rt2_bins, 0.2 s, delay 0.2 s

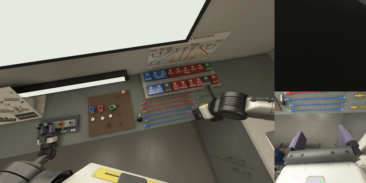R 370 -269 331, 7 5 -100, 52 -85 -1, 94. L 115 625 76, 92 34 16, -35 94 2, 40. Base. Head 12 69. Camera 215 12 836, 36 8 -93, 21 -98 0

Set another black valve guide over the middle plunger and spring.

0 128 128 128 128 128 128 0 128 128 127 128 128 128 253 128 128 128 128 128
